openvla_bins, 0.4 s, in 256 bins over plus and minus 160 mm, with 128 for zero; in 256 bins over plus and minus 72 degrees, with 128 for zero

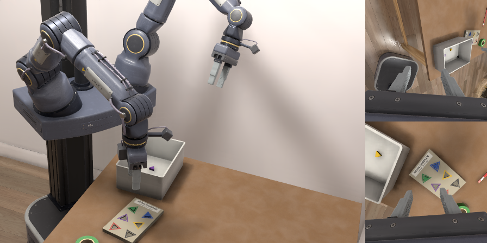R -135 159 1528, -6 85 53, 25 52 -81, 54. L 111 -130 1817, -35 93 9, -46 -8 -88, 60. Camera 1077, 6 -85 -53

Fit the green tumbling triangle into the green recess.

129 126 127 128 128 128 138 128 128 128 128 128 128 139
